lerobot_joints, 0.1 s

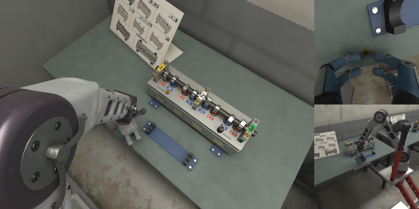R joints -30 35 120 9 30 126, 630 244 900, -11 3 -99, -24 -97 0, 25, tips 19 -20 131, 18 21 131, -18 21 130, -18 -20 131. Torso joints 470. Base. Camera 558 0 1639, 31 29 -91, 65 -76 -1
{"j1.pos": -30.3, "j2.pos": 35.0, "j3.pos": 120.1, "j4.pos": 9.1, "j5.pos": 30.1, "j6.pos": 126.3, "grip.pos": 20, "thumb_x.pos": 18.7, "thumb_y.pos": -20.3, "thumb_z.pos": 130.9, "index_x.pos": 18.4, "index_y.pos": 20.6, "index_z.pos": 130.9, "middle_x.pos": -18.4, "middle_y.pos": 20.7, "middle_z.pos": 130.4, "ring_x.pos": -18.4, "ring_y.pos": -20.3, "ring_z.pos": 130.9, "t1.pos": 469.9, "forward.pos": 0.0, "left.pos": 0.0, "turn_left.pos": 0.0}

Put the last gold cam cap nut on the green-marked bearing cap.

{"j1.pos": -30.3, "j2.pos": 35.0, "j3.pos": 120.1, "j4.pos": 9.2, "j5.pos": 30.0, "j6.pos": 126.7, "grip.pos": 20, "thumb_x.pos": 18.7, "thumb_y.pos": -20.4, "thumb_z.pos": 130.8, "index_x.pos": 18.4, "index_y.pos": 20.7, "index_z.pos": 130.8, "middle_x.pos": -18.4, "middle_y.pos": 20.8, "middle_z.pos": 130.3, "ring_x.pos": -18.4, "ring_y.pos": -19.7, "ring_z.pos": 130.4, "t1.pos": 469.9, "forward.pos": 0.0, "left.pos": 0.3, "turn_left.pos": 0.0}
